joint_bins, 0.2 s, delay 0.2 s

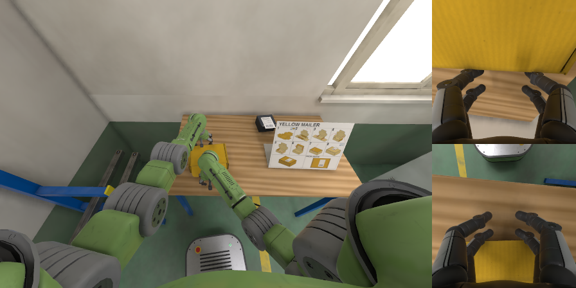R joints -28 -17 56 55 33 -109 -26, 445 -17 34, 7 0 -100, 2 100 0, 39, tips 18 -28 146, 18 27 146, -18 28 147, -18 -28 147. L joints -18 54 8 14 20 -74 -53, 699 4 72, 22 -6 -97, 2 100 -5, 70, tips 18 43 147, 18 -43 146, -18 -43 147, -18 43 147. Torso joints 807. Base. Head -7 53. Camera 108 -10 825, 60 -7 -80, -12 -99 0

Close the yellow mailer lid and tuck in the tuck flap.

131 133 134 124 134 117 131 79 128 128 128 128 128 128 128 128 128 128 128 128 128 128 128 128 128 128 128 141 128 128 128 128 128 128 128 128 128 128 128 128 128 128 128 128 128 128
